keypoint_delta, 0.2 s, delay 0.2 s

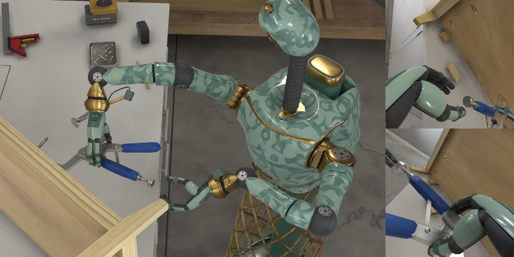R -210 1291 1119, 15 98 -12, -30 -7 -95, 68, tips 13 0 104, 18 81 106, 3 80 105. L -36 1296 1005, -90 -2 44, 31 -72 62, 36, tips 12 -15 105, 18 -64 105, 4 -64 105. Camera 1450, 2 73 68, 100 -2 0

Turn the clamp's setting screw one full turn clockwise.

R502499500495499486503502514t503536495i500476500m500488499 L501500499501497503498504498t500500500i500501500m500500500
